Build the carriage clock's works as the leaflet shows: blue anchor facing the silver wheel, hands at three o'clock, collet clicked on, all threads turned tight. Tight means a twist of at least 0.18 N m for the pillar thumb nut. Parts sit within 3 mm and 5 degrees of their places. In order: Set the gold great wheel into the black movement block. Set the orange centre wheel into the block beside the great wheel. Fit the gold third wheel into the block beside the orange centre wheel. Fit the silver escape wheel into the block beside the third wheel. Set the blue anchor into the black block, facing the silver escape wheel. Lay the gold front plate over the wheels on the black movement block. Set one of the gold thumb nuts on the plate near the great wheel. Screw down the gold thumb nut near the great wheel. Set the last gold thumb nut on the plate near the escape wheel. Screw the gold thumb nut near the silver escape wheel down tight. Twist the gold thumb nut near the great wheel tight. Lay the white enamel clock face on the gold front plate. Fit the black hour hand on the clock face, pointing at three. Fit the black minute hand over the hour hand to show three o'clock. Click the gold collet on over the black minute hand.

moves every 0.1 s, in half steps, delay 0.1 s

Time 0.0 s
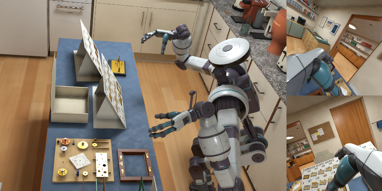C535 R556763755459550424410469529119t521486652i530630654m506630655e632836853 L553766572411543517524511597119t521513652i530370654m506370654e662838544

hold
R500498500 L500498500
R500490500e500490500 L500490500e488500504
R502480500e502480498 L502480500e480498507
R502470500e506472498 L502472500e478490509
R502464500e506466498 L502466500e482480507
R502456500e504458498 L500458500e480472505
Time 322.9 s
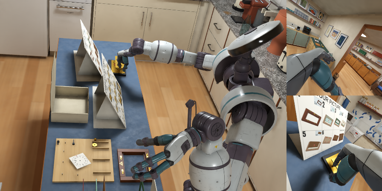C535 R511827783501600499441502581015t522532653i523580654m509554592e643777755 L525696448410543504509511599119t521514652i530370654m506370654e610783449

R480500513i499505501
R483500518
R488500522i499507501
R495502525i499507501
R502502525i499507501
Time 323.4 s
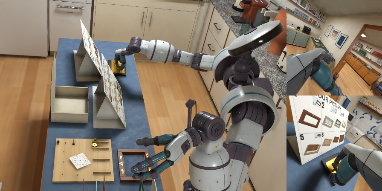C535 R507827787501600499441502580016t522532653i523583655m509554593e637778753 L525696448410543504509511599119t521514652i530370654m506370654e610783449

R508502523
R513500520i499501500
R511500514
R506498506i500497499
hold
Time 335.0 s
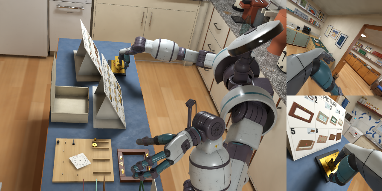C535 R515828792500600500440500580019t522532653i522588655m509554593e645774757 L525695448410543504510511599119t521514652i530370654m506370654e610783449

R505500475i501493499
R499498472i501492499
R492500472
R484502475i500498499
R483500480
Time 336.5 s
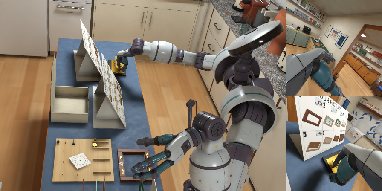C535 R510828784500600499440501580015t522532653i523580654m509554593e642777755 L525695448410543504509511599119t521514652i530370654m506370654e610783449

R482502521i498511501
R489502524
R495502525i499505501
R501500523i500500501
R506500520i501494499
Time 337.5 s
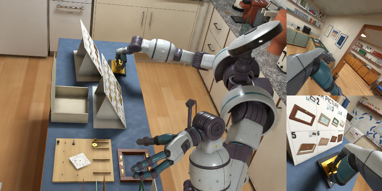C535 R508828792500600499440501580018t522532653i523585655m509554593e639777755 L525695448410543504509511599119t521514652i530370654m506370654e610783449

hold
R509500503
R518500505i500497499
R524500504
R523500499
R522500490
R519500485
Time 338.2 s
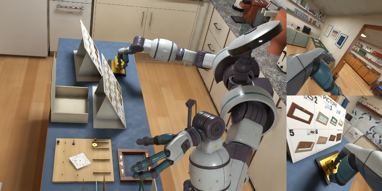C535 R513828793500600500440501580018t522532653i522585655m509554593e643775756 L525695448410543504510511599119t521514652i530370654m506370654e610783449

R513500480i500496499e518490505
R509500477
R503498475500500500500i501494499
R496500472
R487500473
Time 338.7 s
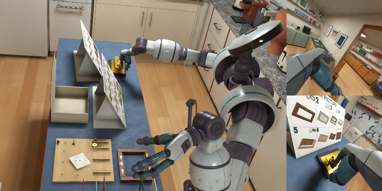C535 R516828789500600500441500581017t522532653i523584654m509554593e648773757 L525695448410543504510511599119t521514652i530370654m506370654e610783449

R482502476i500499500
R476502482i500502500
R475502490i499504501
R475500497i499505501
R476500503i499506501
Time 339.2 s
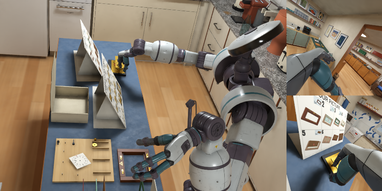C535 R512828784500600500441500580015t522532653i523580654m509554593e644776755 L525696448410543504509511599119t521514652i530370654m506370654e610783449

R479502511i499506501
R482502516i499506501
R487500520i499506501
R491500523i499506501
R497500525i499505501
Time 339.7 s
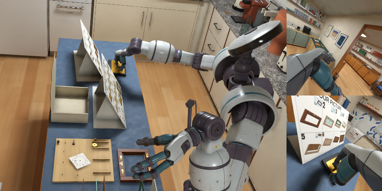C535 R507828786500600500440501580017t522532653i523584655m509554593e638778754 L525695448410543504509511599119t521514652i530370654m506370654e610783449

R503502524
R510500522i500498500
R511500517i500496499
R508500509
hold
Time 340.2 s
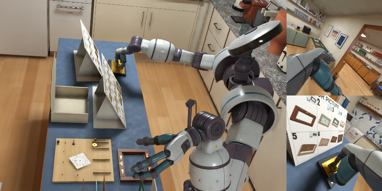C535 R508828792500600500440501580018t522532653i522586655m509554593e638777755 L525695448410543504509511599119t521514652i530370654m506370654e610783449

Ri500499500
hold
R503498501
R509498503
R518500505i500498500
R522500505
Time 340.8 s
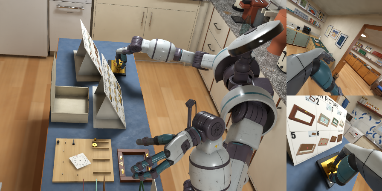C535 R509828793500600500440500580018t522532653i522585655m509554593e640776755 L525695448410543504509511599119t521514652i530370654m506370654e610783449

R525500498
R522500490
R519502485
R514500481i501496499e516490506
R509500477
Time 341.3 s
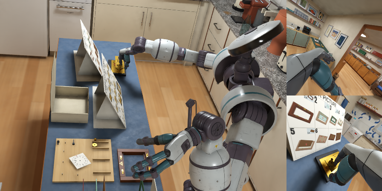C535 R515828792500600500441500581018t522532653i522587655m509554593e647774757 L525695448410543504510511599119t521514652i530370654m506370654e610783449

R503500475
R496500472i501495499
R488500474
R480502477
R476502482i500502500
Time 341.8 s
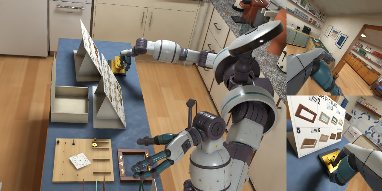C535 R516828787500600500441500581015t522532653i523580654m509554593e647774757 L525695448410543504509511599119t521514652i530370654m506370654e610783449

R474502488
R475502497i499505501
R476500503i499505501
R478500510i499506501
R481500515i499506501
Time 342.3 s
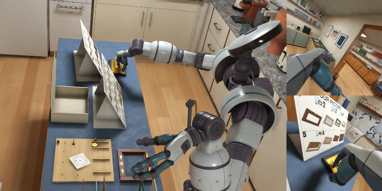C535 R510828784500600500440501580015t522532653i523580654m509554593e641777755 L525695448410543504509511599119t521514652i530370654m506370654e610783449

R487502520i499507501
R491502523i499505501
R497500525i499504501
R503500524
R510500522i500498500
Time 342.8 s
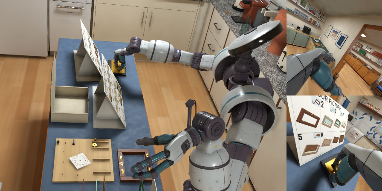C535 R507828790500600499440501580019t522532653i522588655m509554593e637777754 L525695448410543504509511599119t521514652i530370654m506370654e610783449

R512498519i500497499
hold
R502500503
R500500500i500499500
hold
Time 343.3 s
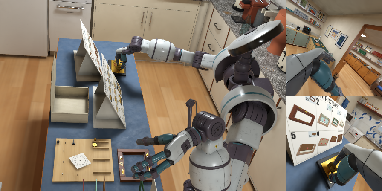C535 R508828793500600500440500580018t522532653i523585655m509554593e639776755 L525695448410543504509511599119t521514652i530370654m506370654e610783449

R503500501
R509500503
R518500505
R523500502
R524500497
R521500491i500498500
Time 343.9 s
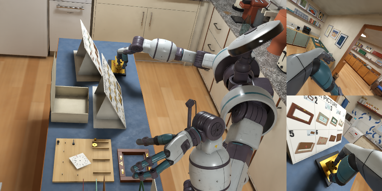C535 R511828793500600500440500580018t522532653i522586655m509554593e642775756 L525695448410543504510511599119t521514652i530370654m506370654e610783449

R517500486
R514500481i501496500e519490507
R511500476i501495499
R504500473i501494499
R496500472i501493499
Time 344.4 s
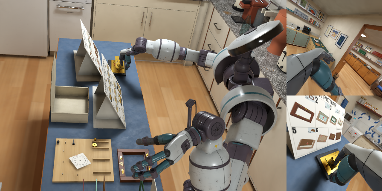C535 R516828791500600500441500581019t522532653i522588655m509554593e647773757 L525695448410543504510511599119t521514652i530370654m506370654e610783449

R488500474
R480502477
R476502482i500501500
R474502488i500503500
R475502497i499504500
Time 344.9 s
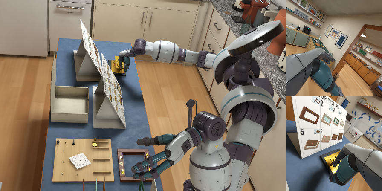C535 R514828784500600500441500580015t522532653i523579654m509554593e645775756 L525695448410543504509511599119t521514652i530370654m506370654e610783449

R476500503i499505501
R480500510i499506501
R482500516i499506501
R485500521i499507501
R491502523
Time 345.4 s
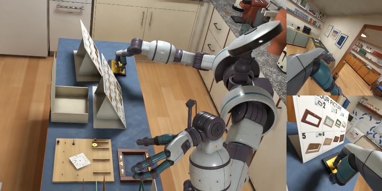C535 R508828785500600500440501580016t522532653i523582654m509554593e639777754 L525695448410543504509511599119t521514652i530370654m506370654e610783449

R497500525i499505501
R503500524
R510500522i499500500
R512500519i500497499
R509500511
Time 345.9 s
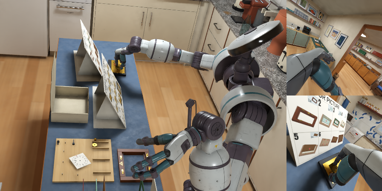C535 R507828791500600499440501580019t522532653i522588655m509554593e638777755 L525695448410543504509511599119t521514652i530370654m506370654e610783449

hold
Ri500499500
hold
hold
R508500502
R518500505
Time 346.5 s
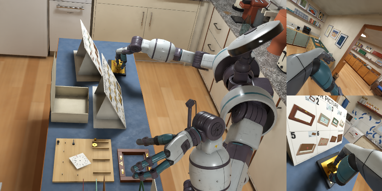C535 R509828793500600500440500580018t522532653i522585655m509554593e639776755 L525695448410543504509511599119t521514652i530370654m506370654e610783449

R522500505i500499500
R522500498i500498500
R522500490
R519500485
R514500481i501496499e519490507
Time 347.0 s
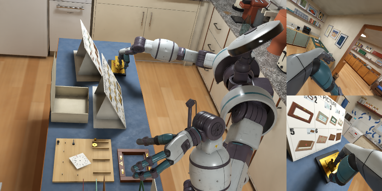C535 R514828793500600500441500580019t522532653i522587655m509554593e644774757 L525695448410543504510511599119t521514652i530370654m506370654e610783449

R509500477
R504500473i501494499
R496498472i501494499
R488500474
R479500475
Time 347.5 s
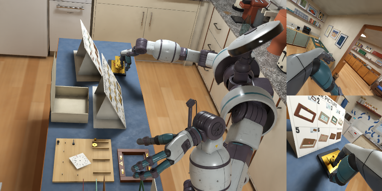C535 R517828788500600500441500581016t522532653i523583654m509554593e648773757 L525695448410543504510511599119t521514652i530370654m506370654e610783449

R474500481i500501501
R474500488
R475502497i499504501
R477502505i499504501
R479502511i499505501
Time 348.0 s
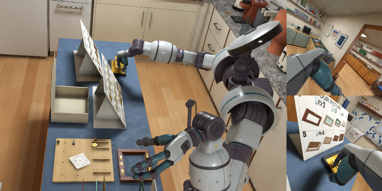C535 R510828784500600499440501580015t522532653i523580654m509554593e641777755 L525695448410543504509511599119t521514652i530370654m506370654e610783449

R481500515i499506501
R485500521i499507501
R492500524
R499500524i499504500
R503500524
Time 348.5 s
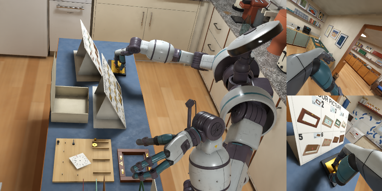C535 R506828789500600499440501580018t522532653i522587655m509554593e637777754 L525695448410543504509511599119t521514652i530370654m506370654e610783449

R510500522i500500499
R511500517i500498499
R508500509i500497500
Ri500498500
hold
